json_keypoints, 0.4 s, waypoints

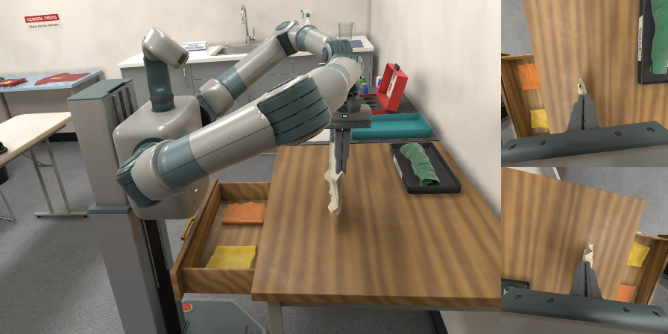R 530 -52 1016, -4 0 -100, -100 -5 4, 2. L 523 171 1015, -4 0 -100, 100 5 -4, 2. Base. Camera 471 -1057 1497, -16 89 -42, 99 14 -9
{"right": {"points": [534.7, -52.0, 1135.7, 540.9, -51.1, 1015.4, 519.1, -52.1, 1016.2]}, "left": {"points": [527.6, 170.8, 1134.8, 534.2, 171.9, 1014.5, 512.0, 170.8, 1015.3]}, "base": [0.0, 0.0, 0.000]}

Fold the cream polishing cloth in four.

{"right": {"points": [515.2, -103.6, 1136.9, 515.0, -103.7, 1016.5, 494.5, -104.0, 1018.3]}, "left": {"points": [513.0, 119.0, 1136.3, 513.6, 119.4, 1015.9, 492.8, 119.0, 1017.5]}}
